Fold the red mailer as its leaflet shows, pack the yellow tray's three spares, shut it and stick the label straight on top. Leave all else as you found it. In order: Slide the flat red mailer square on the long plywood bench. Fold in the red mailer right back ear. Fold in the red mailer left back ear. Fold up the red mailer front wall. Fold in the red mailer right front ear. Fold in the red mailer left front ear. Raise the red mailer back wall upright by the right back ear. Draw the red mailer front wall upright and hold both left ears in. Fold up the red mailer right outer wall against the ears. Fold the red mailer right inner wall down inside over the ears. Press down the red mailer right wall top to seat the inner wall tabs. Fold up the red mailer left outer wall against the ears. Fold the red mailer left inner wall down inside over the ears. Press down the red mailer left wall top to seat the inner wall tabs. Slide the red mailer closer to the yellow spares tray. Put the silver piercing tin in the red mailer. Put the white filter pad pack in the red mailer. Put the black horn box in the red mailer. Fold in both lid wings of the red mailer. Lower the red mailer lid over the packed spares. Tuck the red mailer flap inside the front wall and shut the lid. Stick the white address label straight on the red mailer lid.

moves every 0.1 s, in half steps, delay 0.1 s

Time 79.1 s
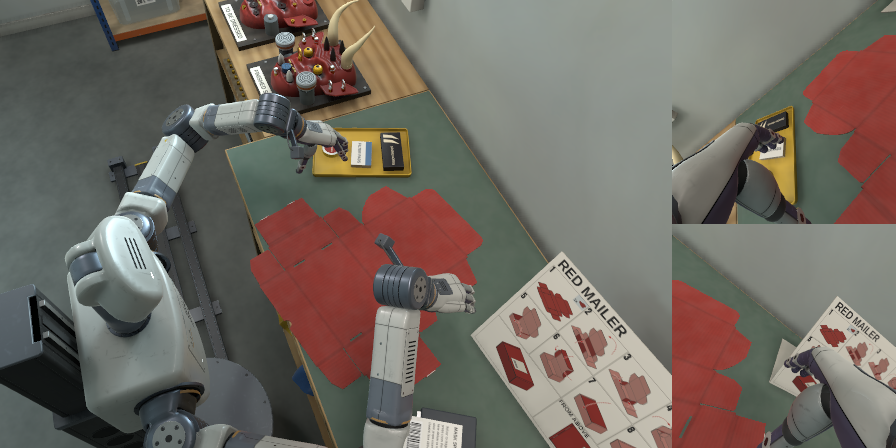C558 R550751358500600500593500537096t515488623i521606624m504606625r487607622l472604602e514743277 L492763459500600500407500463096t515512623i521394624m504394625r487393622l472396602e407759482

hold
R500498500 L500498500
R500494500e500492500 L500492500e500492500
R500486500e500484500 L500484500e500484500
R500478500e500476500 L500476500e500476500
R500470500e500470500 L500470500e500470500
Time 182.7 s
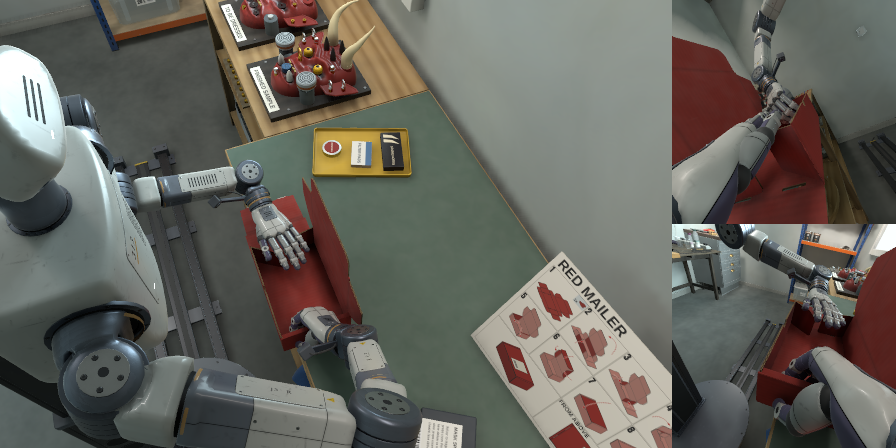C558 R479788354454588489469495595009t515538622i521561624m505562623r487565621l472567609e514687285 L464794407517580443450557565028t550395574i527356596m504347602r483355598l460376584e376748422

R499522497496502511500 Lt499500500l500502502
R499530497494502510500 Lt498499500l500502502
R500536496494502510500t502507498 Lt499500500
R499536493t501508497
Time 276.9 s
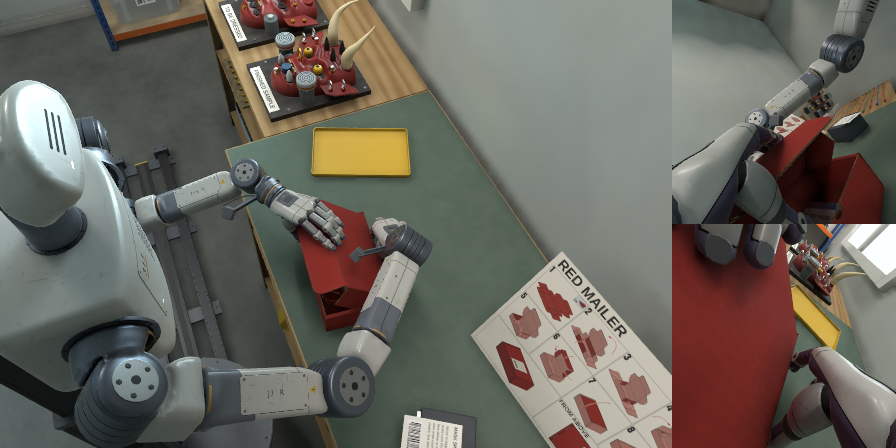C558 R528783407500600500479500598096t516483620i524598626m506606625r490540566l479539560e501726311 L491759398555569453444573540096t516509623i522394624m504394626r488393622l472395602e376762414

L506494507500502515500
Ri505500500 L510502513500500517500i501506502
L515512517499498519500i500505501
Ri504500500 L518520520500496515500
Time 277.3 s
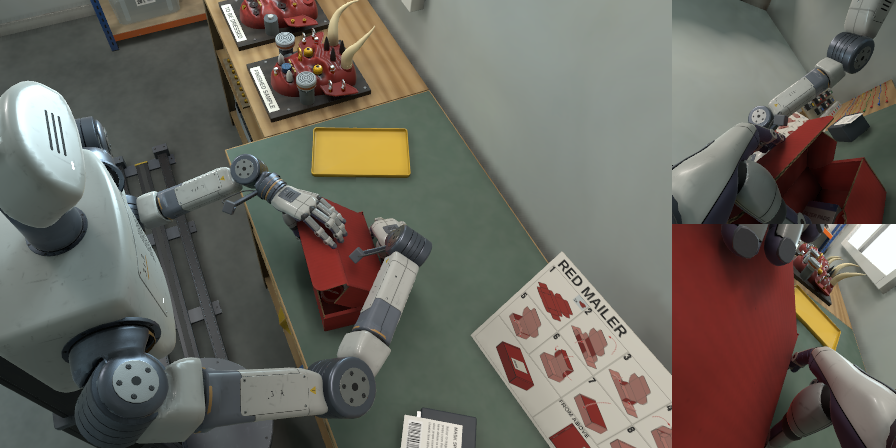C558 R527783406501600500479500598096t517483620i524598626m506606625r490540566l479539560e501726311 L492757399551572453438569537096t515509623i527393624m504394626r488393622l472395602e378762417

L519526523504496510500i497507502
L519530523506498507500
Rt501500500 Li491511504
Li488514505
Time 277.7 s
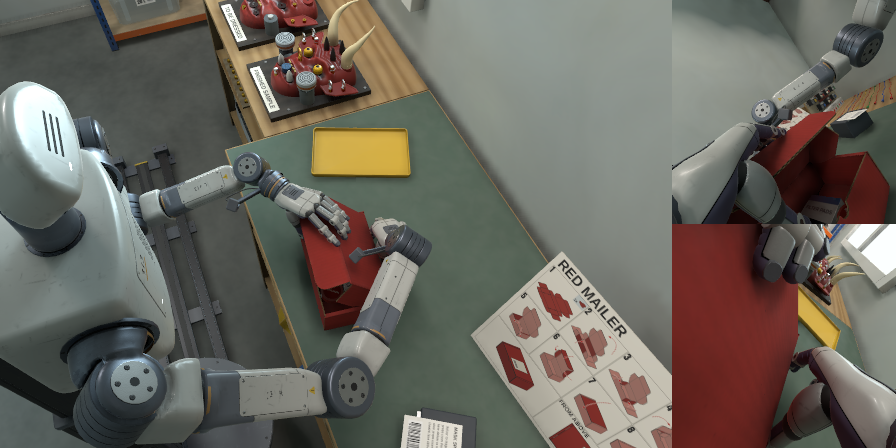C558 R528783406501600500479500598096t516484620i523599626m506606625r490540566l479539560e501726311 L493758401552572453437569537096t514508623i533386621m504393626r488393622l472395602e379762418

L510522513i487516506
Li486518506
Rt502499500i506499500 Li485519506m501501500
Ri506498500 Li484520506
Li484522506
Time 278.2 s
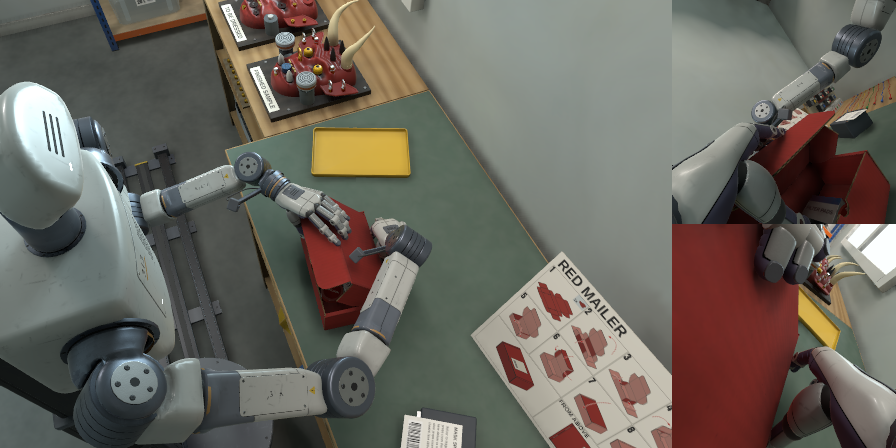C558 R528783406500600500479501598096t515484620i523599626m506606625r490540566l479539560e501726311 L493758401552572453438569538096t514508623i531386621m504393625r488393622l472395602e380762418

Ri506497501 Li483523506
Ri506496501 Li483524506
Ri506496501 Li483525506
Ri506498500 Lt499499500i484526506
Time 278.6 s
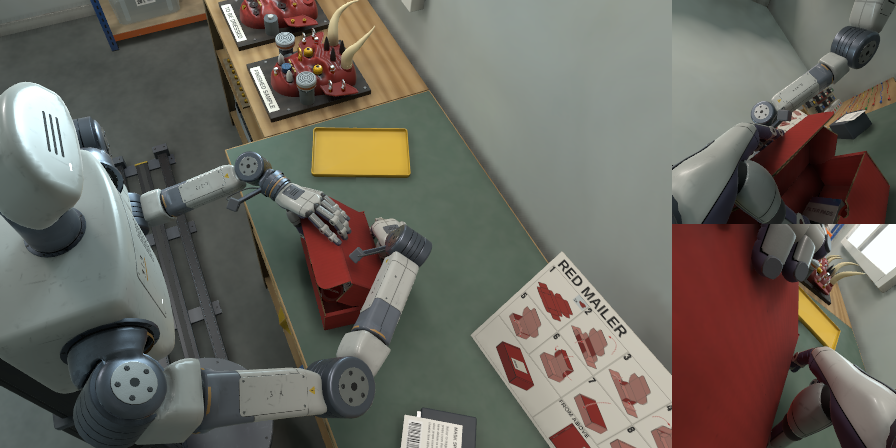C558 R528783406500600500479501598096t515484620i523597626m506606625r490540566l479539560e501725311 L493758401552571453439569538096t514508623i527387621m504393625r488393622l472395602e380762418

Ri506497501 Li484527506
Ri507499500 Li491527506
Li494526506
Ri507498500 Li496526506m500499500
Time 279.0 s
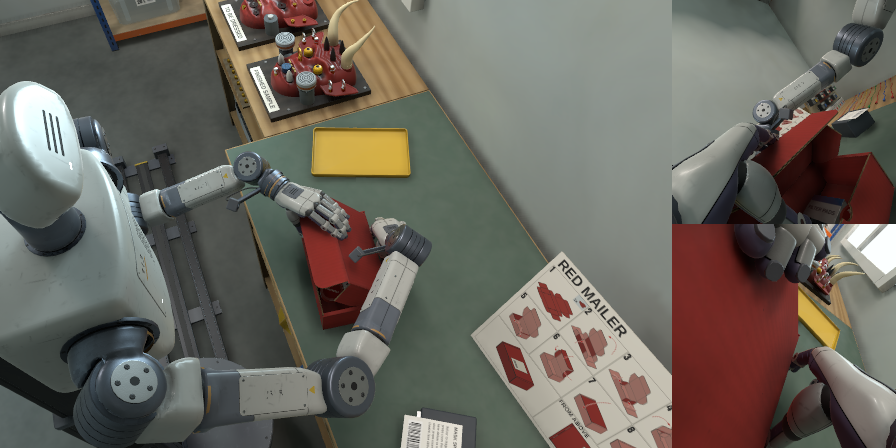C558 R527783407500600500479500598096t516483620i522597626m506606625r490540566l479539560e501726311 L493758402553572454438569537096t515508623i514391622m503395626r488393622l472395602e379762417

Li497525505
Ri507498501 L509520506503502510500i498525506
Ri507498501 L503512499i499526506
Ri507497501 L499502493
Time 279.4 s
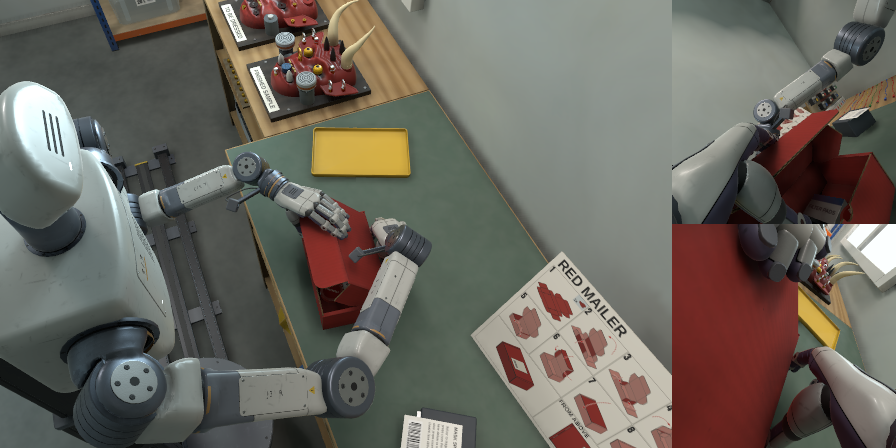C558 R527783407500600500479500598096t517483620i523597626m506606625r490540566l479539560e501726311 L493758402553572455437569537096t515508623i514392623m503395626r488393622l472395602e378762417

Rt499502501 L494494487i500524505
Rt498504502i506498500 L493492486i502521504
Rt498504503i505500500 L494496487
Ri503502499 Li504513503
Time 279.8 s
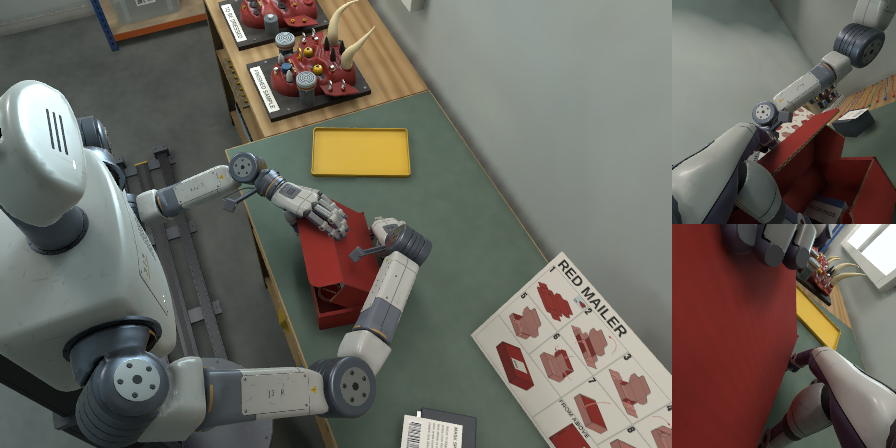C558 R527783407500600500478500598096t516486622i526593627m506606625r490540566l479539560e501726310 L491756401551574456435567536095t515508622i513402626m503393626r488393622l472395602e377762417

Li505511503
Ri502504499 Li506509502
Ri502506499 Li506508502
Ri501506499 Li506506502
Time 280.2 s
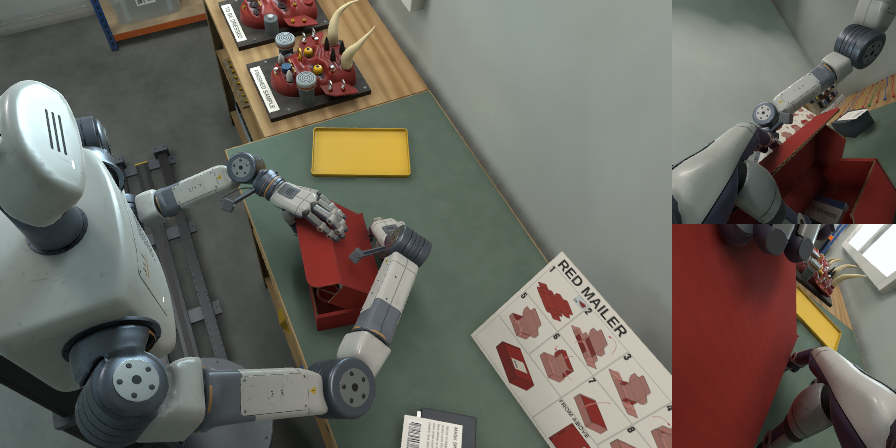C558 R527783406500600500478500597096t515488623i527593627m506606625r490540566l479539560e501726310 L491755400551574456435567536095t515508623i514402626m503393625r488393622l472395602e377762417

Ri501505499 Li507505502
Ri500504499 Li507503501
Ri499504499 L504506495i507502501
Li505501500
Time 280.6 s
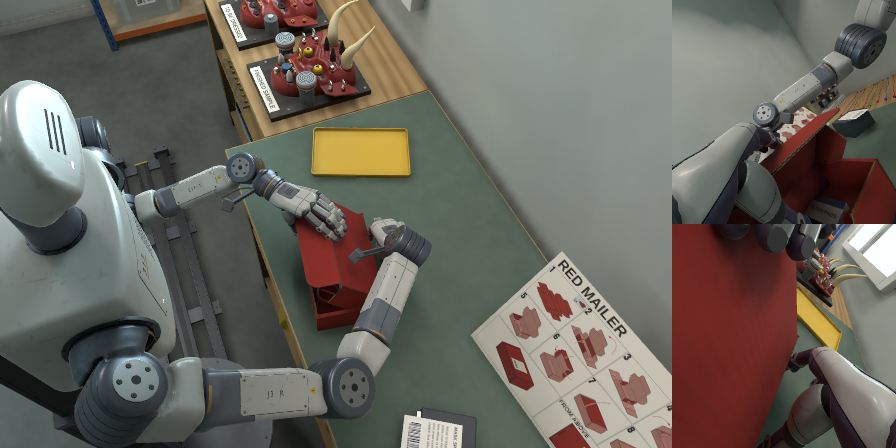C558 R527783406500600500477500597096t515488623i525595627m506606625r490540566l479539560e501726310 L491755400551574456435567536096t515508623i518401626m504393626r488393622l472395602e377762417

Li506500500
L502506494i505500500
Ri501503499 Li505499500
Li504498499
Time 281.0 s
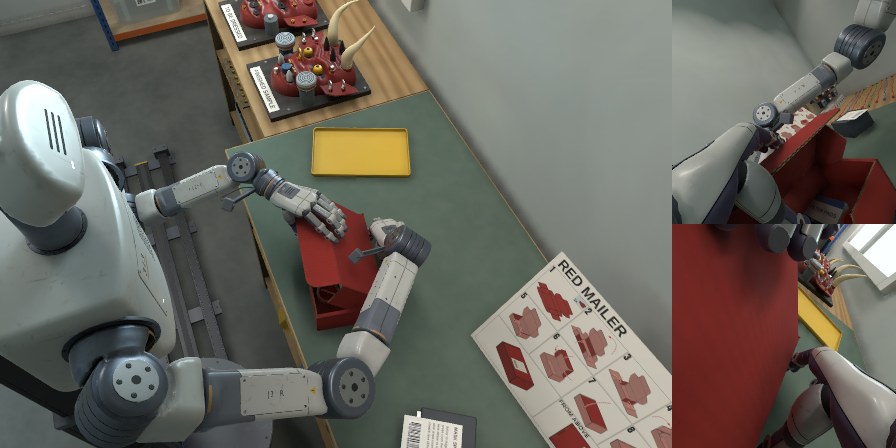C558 R527783406500600500477500597096t515488623i523596626m506606625r490540566l479539560e501726310 L491755400551574456435567536096t514508623i522399626m504393626r488393622l472395602e377762417

Ri501502500
Ri501501500 Lt499500500i502499499
Ri501501500 Li502498499
Ri501503499 Li502497499
Ri502503499 Li502496498
Li501496498
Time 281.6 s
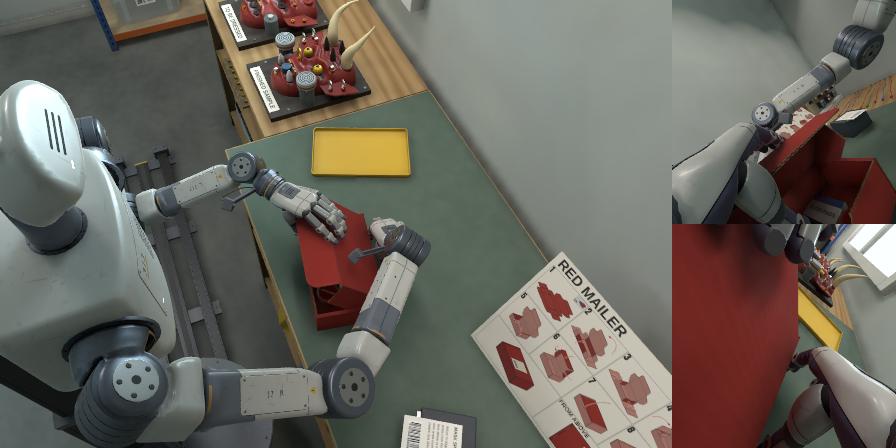C558 R527783406500600500477500597096t515488623i522596626m506606625r490540566l479539560e501726310 L491756400550574456435566537096t514508622i523396625m504393626r488393622l472395602e377762418

Ri502503499 Lt500499500
Li500496498
Ri502502500 Li500496498
Li500496498
Ri502501500 Li500496498
Ri502499500 Li500496498
Lt501500500i500496498
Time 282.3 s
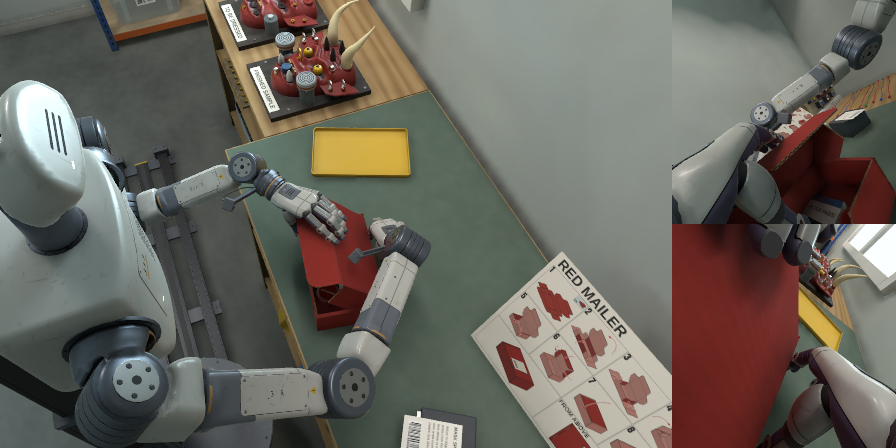C558 R527783407500600500477500597096t515488623i523596626m506606625r490540566l479539560e501726310 L491756400550574455435566537096t515508622i522393624m504393626r488393622l472395602e378762418

Ri501501500 Li500496498
Ri501501500 Li500496498
Li500496498
Ri501500500
hold
Ri501500500 Li500496497
hold
hold
Ri501500500
hold
Li500496498
Ri501500500
hold
hold
hold
hold
hold
hold
Li501497498
hold
hold
hold
Li500497498
hold
Ri502500500
hold
hold
hold
hold
Lt501500500
Ri501500500
hold
hold
Lt499500500
hold
Li501497498
hold
Li500497498
Li500497498
Li500497498
Li500498498
Lt499500500
Ri501500500
Li501497498
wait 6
Li500497498
Li500497498
Li500497498
hold
hold
hold
hold
hold
Ri500500501
hold
Ri501501500
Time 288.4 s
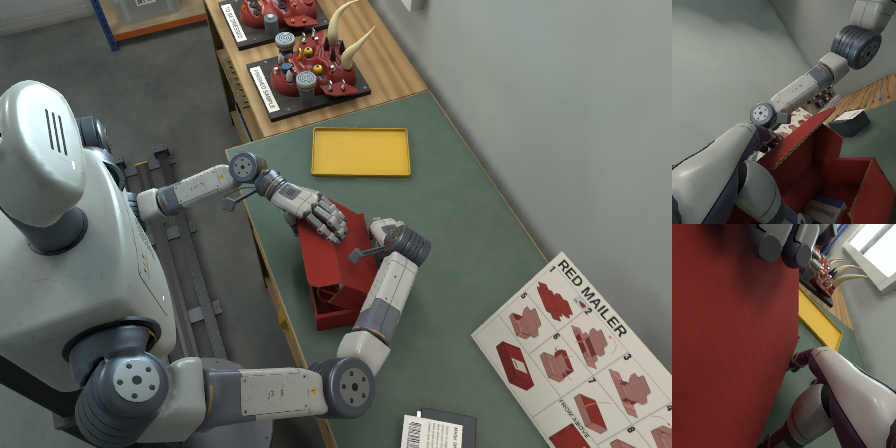C558 R526783407500600500477500597096t515488623i523597627m506606625r490540566l479539560e501726311 L491756400550574455435566538096t516508622i521392623m504393626r488393622l472395602e378762418

Ri501501499
Ri502503499
Ri502506498
Ri502508497
Ri502509497 Li501497498
Ri502510496
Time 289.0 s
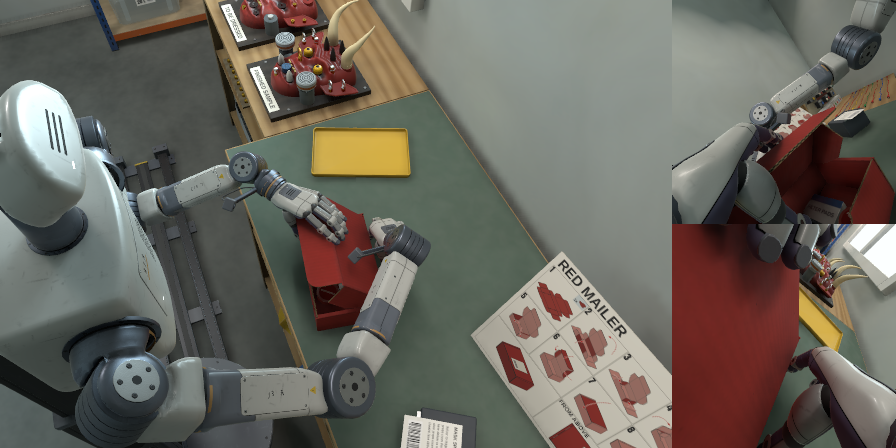C558 R526783407500600500477500597096t515488623i523599626m506606625r490540566l479539560e501726311 L491756400549575455435566538096t516508622i521392623m504393626r488393622l472395602e378762418

Ri502510496
Ri502510496
Ri502510496
hold
Ri502509496
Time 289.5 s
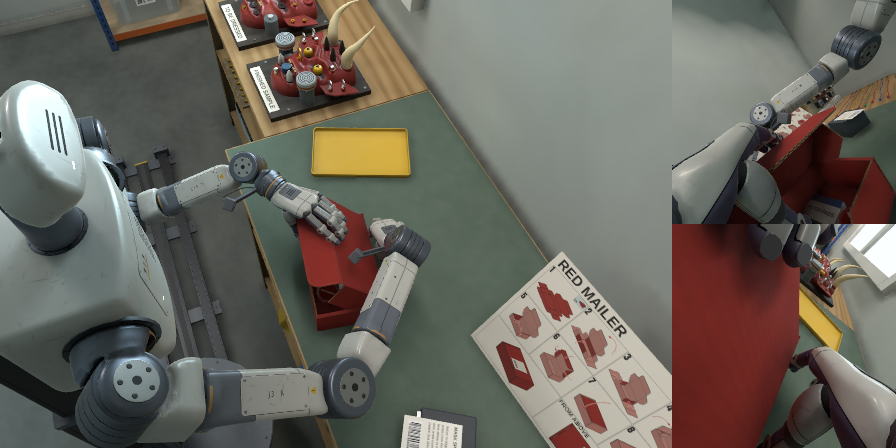C558 R526783406500600500477500597096t515488623i523604625m506606625r490540566l479539560e501726310 L491756400549575455435566538096t516508622i521392623m504393626r488393622l472395602e378762418

hold
Ri503507497
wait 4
Ri502505498
hold
hold
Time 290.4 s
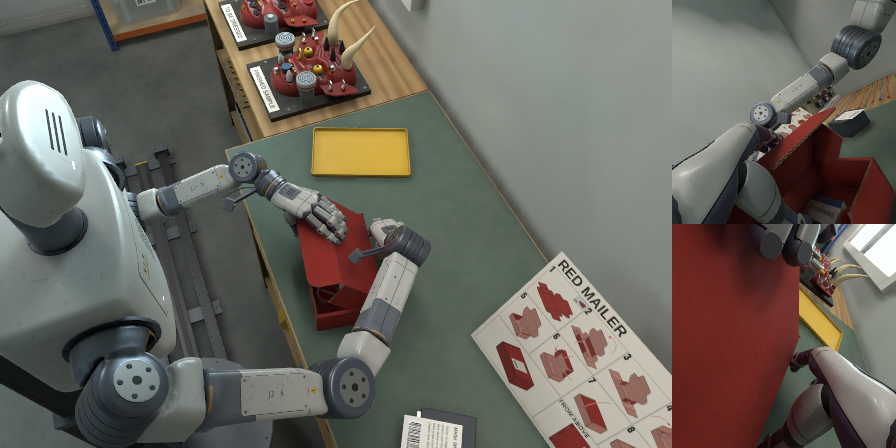C558 R527783406500600500477500597096t515488623i524608623m506606625r490540566l479539560e501726310 L491756400550575455435566538096t516508622i521392623m504393626r488393622l472395602e378762418

Ri502503499
Ri501501499
Ri501501500
Ri501501500
Ri502501500
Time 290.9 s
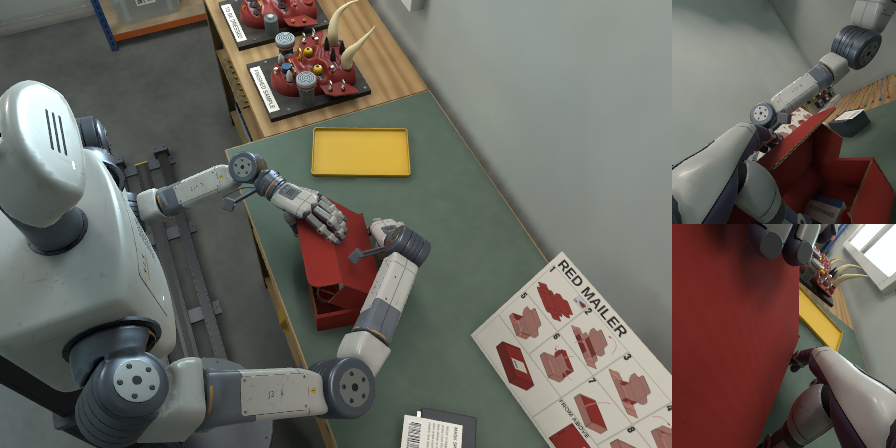C558 R527783406500600500477500597096t515488623i524609623m506606625r490540566l479539560e501726310 L491756400550575455435566538096t516508622i521392623m504393626r488393622l472395602e378762418

Ri502499500 Li500497498
Ri502498501
hold
Ri502499500
hold
